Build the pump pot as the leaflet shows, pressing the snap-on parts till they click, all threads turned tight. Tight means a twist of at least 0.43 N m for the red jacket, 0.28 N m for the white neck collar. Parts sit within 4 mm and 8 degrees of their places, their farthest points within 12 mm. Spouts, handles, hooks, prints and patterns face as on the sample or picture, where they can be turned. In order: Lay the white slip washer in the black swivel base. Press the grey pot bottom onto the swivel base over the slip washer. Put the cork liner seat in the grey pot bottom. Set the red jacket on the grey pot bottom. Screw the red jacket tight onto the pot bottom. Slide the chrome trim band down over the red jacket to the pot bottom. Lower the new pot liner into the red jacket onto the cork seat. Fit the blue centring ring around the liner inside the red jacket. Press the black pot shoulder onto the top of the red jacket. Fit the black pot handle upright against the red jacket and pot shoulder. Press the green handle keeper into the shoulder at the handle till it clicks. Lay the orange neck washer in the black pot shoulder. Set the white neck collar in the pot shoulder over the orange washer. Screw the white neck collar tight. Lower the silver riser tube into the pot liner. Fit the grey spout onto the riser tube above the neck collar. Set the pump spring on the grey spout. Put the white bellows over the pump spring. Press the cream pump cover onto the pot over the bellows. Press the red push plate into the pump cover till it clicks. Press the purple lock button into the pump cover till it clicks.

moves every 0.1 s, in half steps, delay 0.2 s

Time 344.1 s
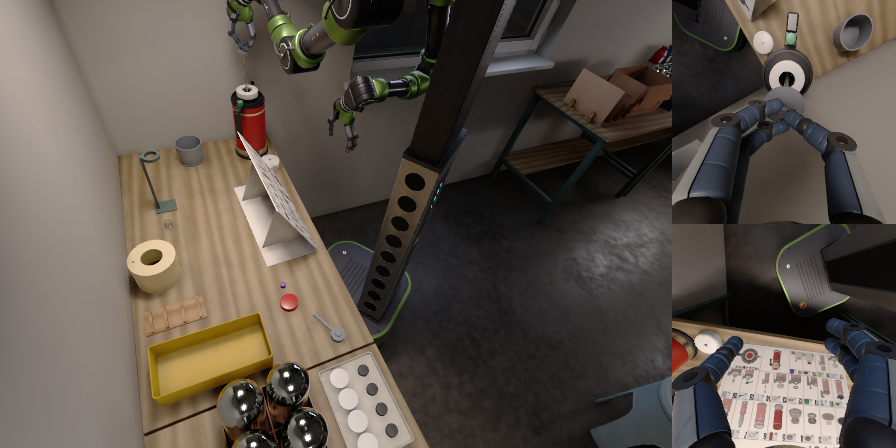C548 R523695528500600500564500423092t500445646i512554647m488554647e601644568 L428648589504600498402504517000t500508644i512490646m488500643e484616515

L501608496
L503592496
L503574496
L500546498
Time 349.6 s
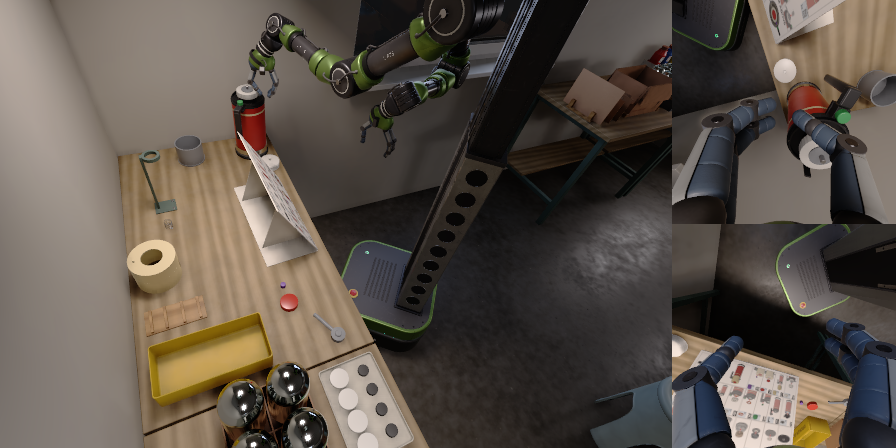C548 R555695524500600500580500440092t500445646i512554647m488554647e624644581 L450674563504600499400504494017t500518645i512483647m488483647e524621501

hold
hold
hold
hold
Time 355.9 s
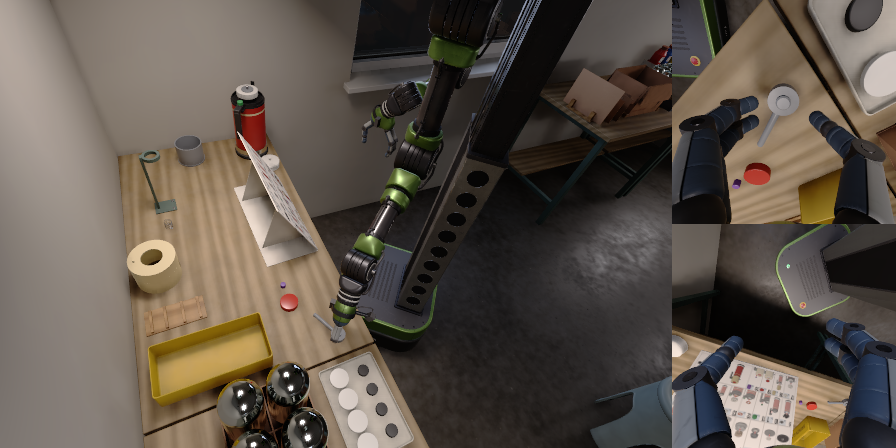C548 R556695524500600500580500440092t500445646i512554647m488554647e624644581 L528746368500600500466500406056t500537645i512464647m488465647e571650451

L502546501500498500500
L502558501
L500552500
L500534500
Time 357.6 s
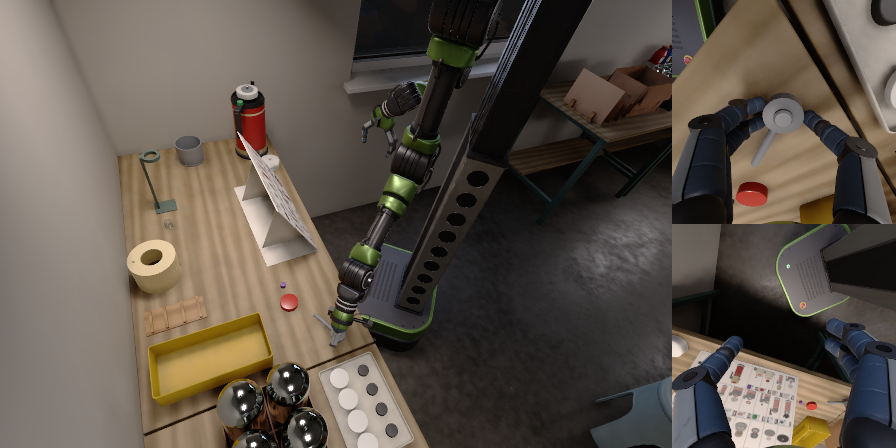C548 R556695524500600500580500440092t500445646i512554647m488554647e624644581 L528757368500600500467500406039t500529646i512472647m488473647e567650446

Lt500481494i500514496m500513496
Lt500471488i500522492m500520492
Lt500478492i500517495m500516495
L502486501t500478492i500519494m500518494
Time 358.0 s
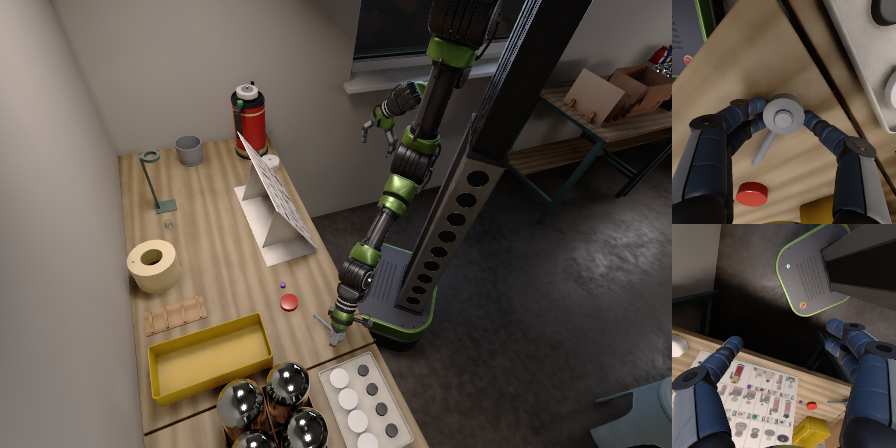C548 R556695524500600500580500440092t500445646i512554647m488554647e624644581 L528757368500600500467500406034t500526645i512474646m488475647e567650446

L502462501i500520494m500519494
L502434501t500478492i500521494
L502410501t500477491m500520493
L502400501i500522493
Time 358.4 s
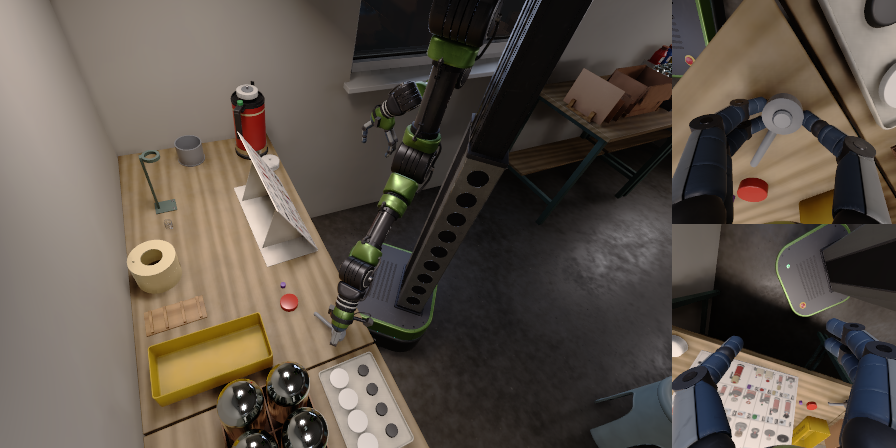C548 R556695524500600500580500440092t500445646i512554647m488554647e624644581 L528753368500600500467500406033t500525644i512474646m488475646e568650447

L501402503t500476491m500521493
L501416503t500473489i500524492m500523492
L500432500t500471488i500526491m500525491
L502454501
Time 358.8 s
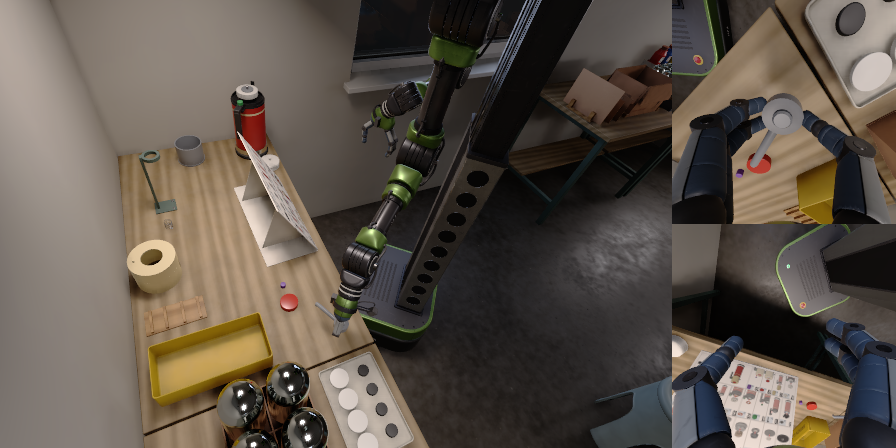C548 R556695524500600500580500440092t500445646i512554647m488554647e624644581 L528738368500600500467500406033t500525644i512474646m488475646e572650454

L501472498
L502488501
hold
hold
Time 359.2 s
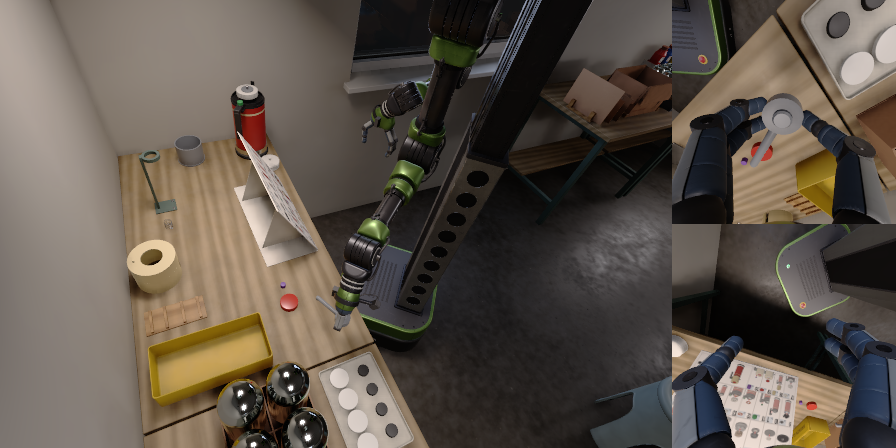C548 R556695524500600500580500440092t500445646i512554647m488554647e624644581 L528730368500600500467500406033t500525644i512474646m488475646e574650457

hold
B503502497
B512508489
B525516478
B537523468
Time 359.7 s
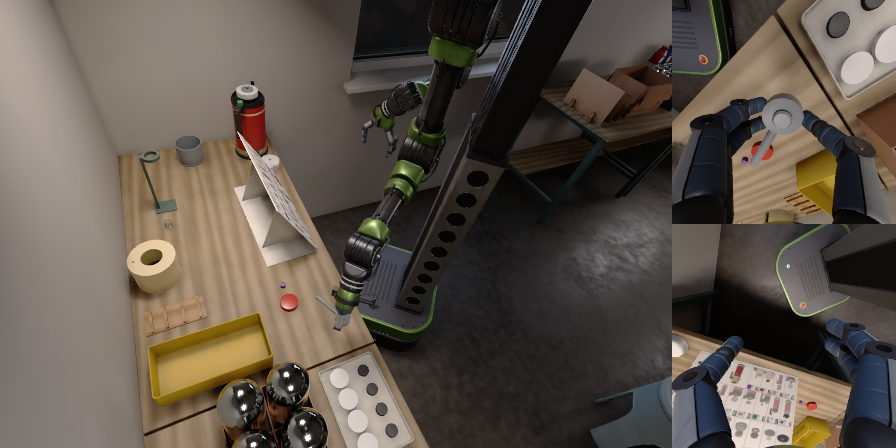C548 R556695524500600500580500440092t500445646i512554647m488554647e624644581 L528730369500600500467500406033t500525644i512474646m488475646e573650457

B546528461
B550530458
B549529458
B544526462
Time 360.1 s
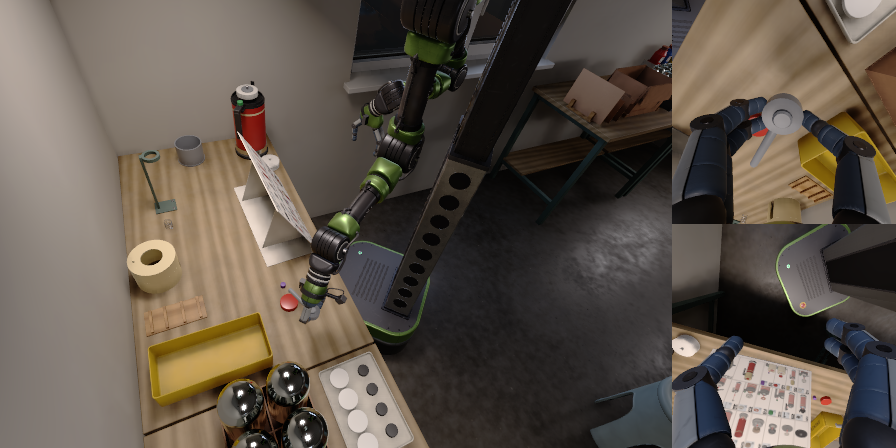C548 R546694525499600500575500434092t500445646i512554647m488554647e615644575 L506730372499600500460500408033t500525644i512474646m488475646e554650456

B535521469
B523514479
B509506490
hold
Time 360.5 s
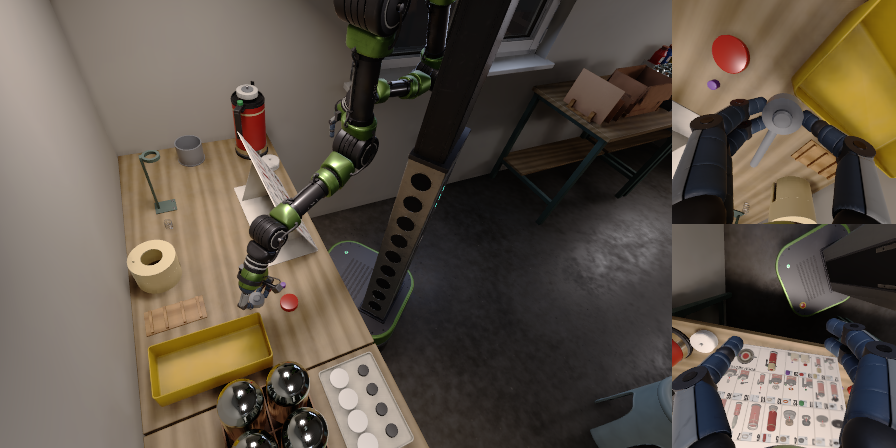C548 R523695527501600500566500425092t500445646i512554647m488554647e602644569 L463731380500600500448501414033t500525644i512474646m488475646e528650458

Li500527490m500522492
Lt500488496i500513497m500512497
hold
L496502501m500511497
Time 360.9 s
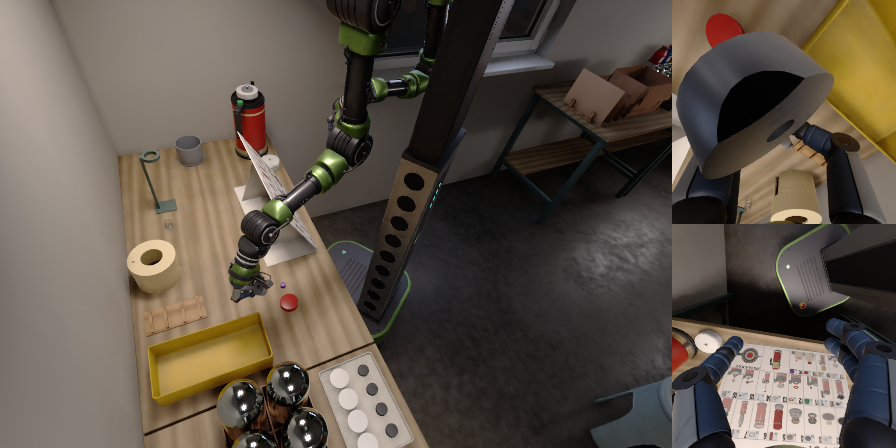C548 R523695528500600500565500424092t500445646i512554647m488554647e601644569 L460730382500600501447500415000t500501635i512495640m488495640e524650459

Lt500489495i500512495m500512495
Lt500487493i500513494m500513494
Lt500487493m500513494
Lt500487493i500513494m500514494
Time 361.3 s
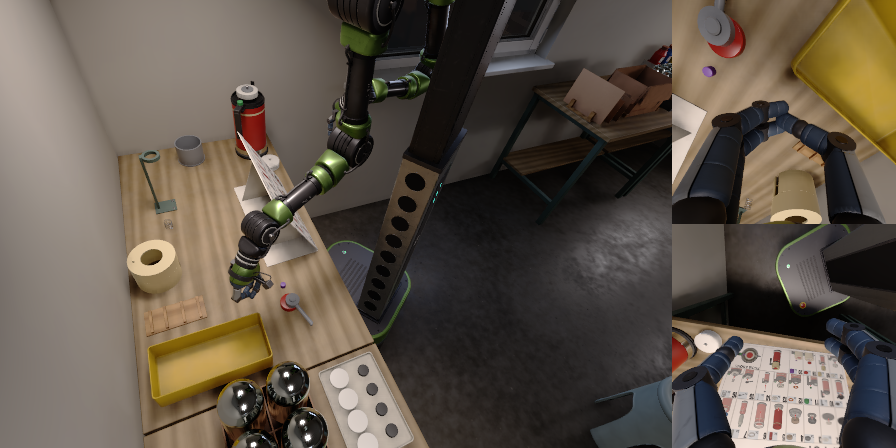C548 R522695528500600500565500424092t500445646i512554647m488554647e600644568 L460730382500600500447500415000t500500637i512496642m488497642e524650458

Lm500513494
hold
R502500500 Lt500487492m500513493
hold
